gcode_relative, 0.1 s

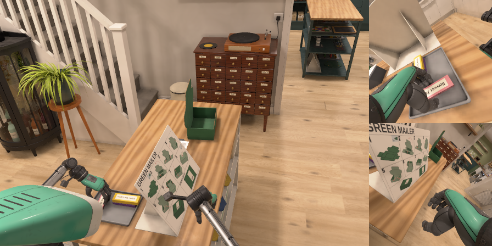R 440 -278 999, -1 1 -100, 100 9 -1, 41, tips 15 19 124, 21 75 126, 4 74 125, -13 76 122, -27 77 110. L 548 235 832, -9 -1 -100, -16 99 0, 44, tips 15 -18 124, 21 -76 125, 4 -76 125, -12 -77 122, -27 -78 110. Base. Camera -279 -476 1884, 80 26 -55, 27 -96 -6

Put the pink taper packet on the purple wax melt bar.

T1 G91 G1 X0.0 Y0.0 Z0.0 A0.0 B0.0 C0.0 S40.6
T2 G91 G1 X0.4 Y0.6 Z-4.5 A0.0 B0.0 C0.0 S43.5
